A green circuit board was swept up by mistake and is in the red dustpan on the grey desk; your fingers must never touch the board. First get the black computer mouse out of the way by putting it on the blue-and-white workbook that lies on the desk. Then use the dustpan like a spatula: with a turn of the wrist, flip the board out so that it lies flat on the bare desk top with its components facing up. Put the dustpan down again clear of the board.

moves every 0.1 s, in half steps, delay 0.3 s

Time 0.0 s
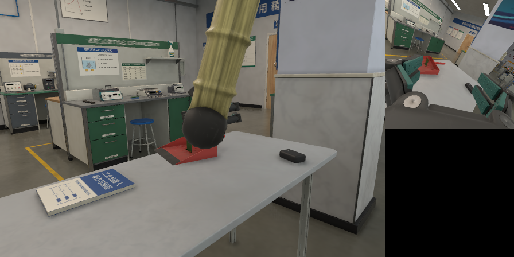C513 R512532426514507599598484488112e544414366

hold
R508502506498498499500
R521508513494498500500
R536514523491496501500
R544516531487494501500
R556520536484492502500
R565524542482490501500e583486534
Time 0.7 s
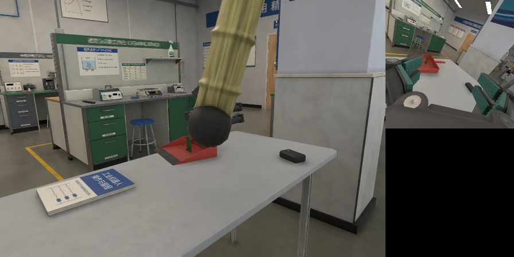C513 R516534429512511599598483490112e548413369

R573528547478490500500e592488534
R578528552476490501500e608488536
R580528552476490501500e617492535
R582530553478488502500e622496530
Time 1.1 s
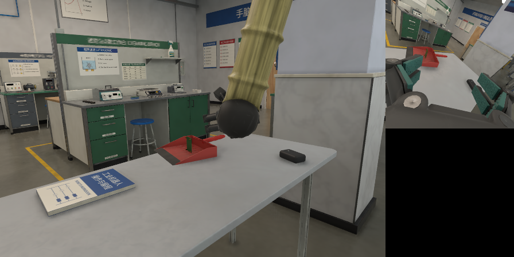C513 R530539439505525597598483499112e566411377

R580530552478488502500e622500524
R581530551476490501500e621502517
R581528551476490501500e617504511
R580528552476488501500e611506504
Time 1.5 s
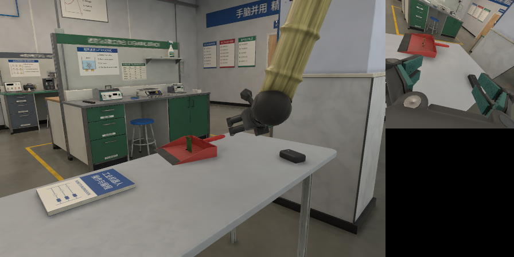C513 R548546452497541591598484511112e592410384

R580530552476488501500e603510501
R580528552478490502500e593514499
R580528552478490502500
R580528552476490501500
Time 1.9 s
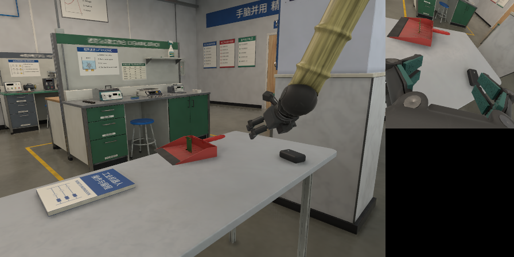C513 R568554465488559580597488523112e617412387

R580528552476490501500
R577530553477490499500
R574534556478490500500
R565542557480492501500
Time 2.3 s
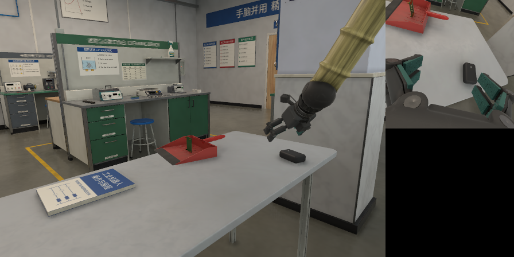C513 R584559476482570569595493532112e635417387

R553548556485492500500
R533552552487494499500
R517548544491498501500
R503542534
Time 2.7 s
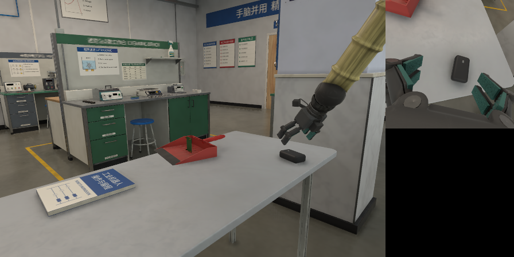C513 R598569489477579556592498539112e643426392

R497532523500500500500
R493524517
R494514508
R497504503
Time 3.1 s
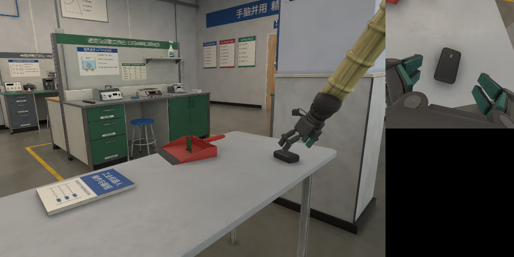C513 R600579497476582552591501541112e642435400

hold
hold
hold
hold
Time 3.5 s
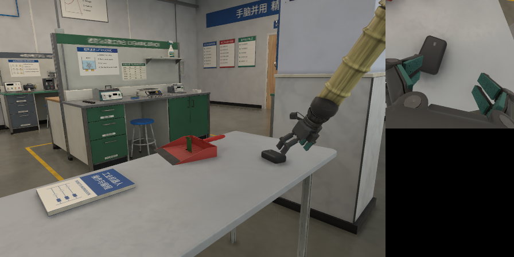C513 R600581498476582552591500540112e642437402

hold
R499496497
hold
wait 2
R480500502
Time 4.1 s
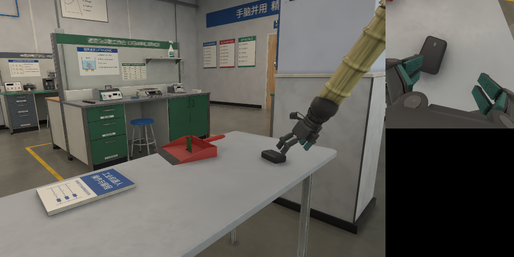C513 R599581498476582552591500540112e642437401

R456498506500502500500
R442498509501504498500
R435498510501504498493
R442508515
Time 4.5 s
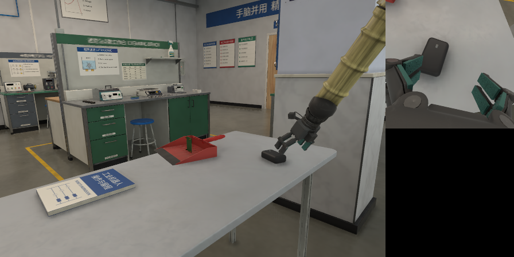C513 R595581499477582552592501540112e637437403

R457522521500502500488
R476528522
R489526517
R495512507
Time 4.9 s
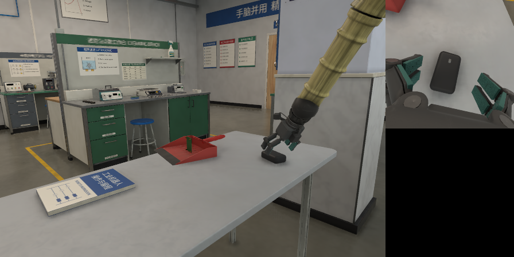C513 R582584503479582553593500537112e623439407

R498500499
hold
R498498499500500500460
R500500500500500500460
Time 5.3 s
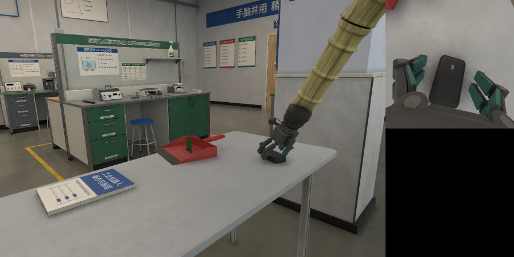C513 R581587505479582553593500538100e622442409

R500498500500500500460
R501496498500500500481
hold
R498498499
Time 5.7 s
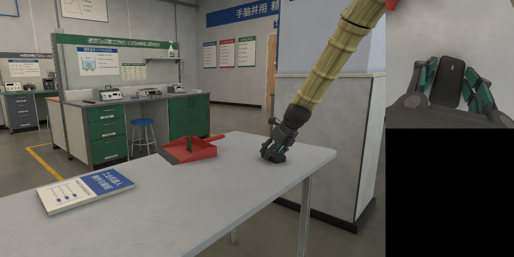C513 R581587505479582553593500538060e622442409

hold
hold
hold
hold
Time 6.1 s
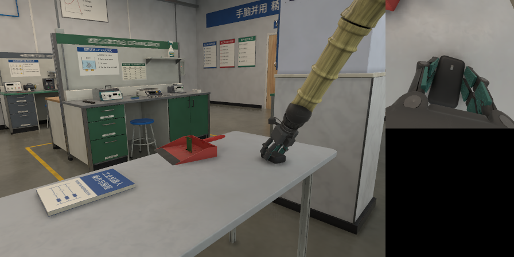C513 R581587505479582553593500538059e622442409

R493482495
R485466494500498500500
R472454489500496500500
R461450484500494500500
R445450482500492500500
R429454477500490500500
